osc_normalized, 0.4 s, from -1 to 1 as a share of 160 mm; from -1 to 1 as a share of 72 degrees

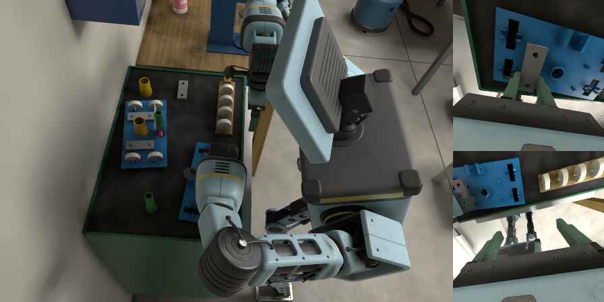R 273 -151 210, 0 0 -100, -1 -100 0, 110. L 357 52 60, 1 1 -100, -11 -99 -1, 33. Base. Camera 381 518 1023, -4 -54 -84, -100 -4 7

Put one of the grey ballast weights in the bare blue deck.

[0.000, 0.000, 0.000, 0.000, 0.000, 0.000, -1.00, -0.004, 0.003, -0.006, 0.000, 0.003, -0.004, 0.57, 0.000, 0.000, 0.000]
